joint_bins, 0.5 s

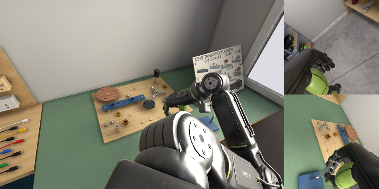R joints -49 12 97 130 90 -98 -37, 58 -490 146, 0 -2 -100, 100 -4 0, 13, tips 15 32 124, 23 60 125, 6 61 125, -10 43 56, -22 42 50. L joints -47 59 92 132 68 -109 41, 221 533 284, 1 0 -100, -71 -71 -1, 41, tips 15 -19 124, 21 -75 125, 4 -75 125, -13 -75 121, -28 -76 109. Torso joints 466. Base. Head -70 40. Camera 46 -79 595, 26 -72 -64, -94 -34 0

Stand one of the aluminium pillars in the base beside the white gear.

131 122 126 127 122 130 125 1 128 128 128 128 128 128 128 128 128 128 128 128 128 128 128 128 128 128 128 128 128 128 107 128 128 128 128 128 128 128 128 128 128 128 128 128 128 128 128 128 128 128 128 128
